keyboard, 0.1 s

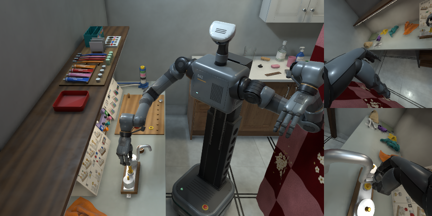R -179 1004 877, 12 99 0, -31 4 -95, 22, tips 17 28 123, 25 67 125, 6 66 124, -14 43 57. L 486 613 724, 0 100 0, 69 0 72, 96, tips 17 13 122, 29 -106 123, 6 -107 125, -18 -107 121. Base. Camera 1158, 0 60 80, 100 0 0

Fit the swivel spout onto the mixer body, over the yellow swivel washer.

R> d1 f1 k1 e1 j1 x15
